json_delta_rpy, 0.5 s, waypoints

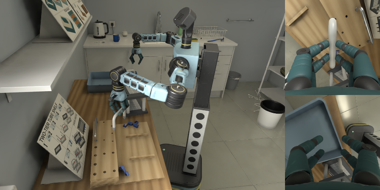R 477 -338 214, 0 0 -100, -100 0 0, 39, tips 18 -28 131, 19 28 131, -19 27 131, -19 -28 131. L 354 458 225, 1 1 -100, 99 -16 1, 10, tips 19 13 130, 19 -13 131, -19 -13 130, -19 13 130. Base. Camera 13 1340 859, 20 -85 -49, -97 -24 2

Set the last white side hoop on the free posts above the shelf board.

{"right": {"position": {"x": 0.2, "y": -0.2, "z": -0.2}, "rotation": {"roll": 0.1, "pitch": 0.0, "yaw": 0.0}, "index": {"index_x": 0.0, "index_y": 0.4, "index_z": 0.1}, "middle": {"middle_x": 0.0, "middle_y": 0.4, "middle_z": 0.1}, "ring": {"ring_x": 0.0, "ring_y": 0.1, "ring_z": 0.1}}, "left": {"position": {"x": -7.1, "y": -210.2, "z": 49.5}, "rotation": {"roll": -0.9, "pitch": 0.5, "yaw": -32.5}, "grip": 0.00, "thumb": {"thumb_x": 0.0, "thumb_y": -14.5, "thumb_z": -7.0}, "index": {"index_x": 0.0, "index_y": 22.9, "index_z": -12.4}, "middle": {"middle_x": 0.0, "middle_y": 21.9, "middle_z": -11.3}, "ring": {"ring_x": 0.0, "ring_y": -21.5, "ring_z": -11.2}}, "base": {"forward": -0.2, "left": 0.2, "turn_left": 0.0}}
